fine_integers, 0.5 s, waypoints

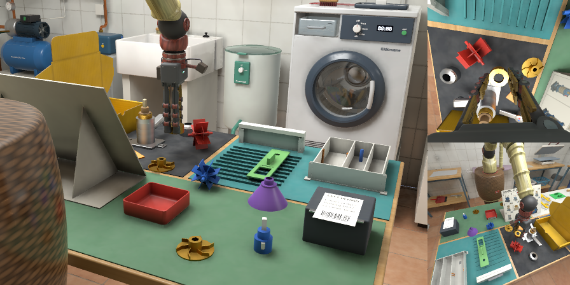R 766 -143 90, 1 -1 -100, -100 3 -1, 48. Base. Camera -450 -507 491, 92 19 -34, 21 -98 2
76577,-14283,8977,21867,-22543,167,4754,0,0,0

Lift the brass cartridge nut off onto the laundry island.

76641,-14220,2749,21906,-22585,277,3804,-4,5,-1
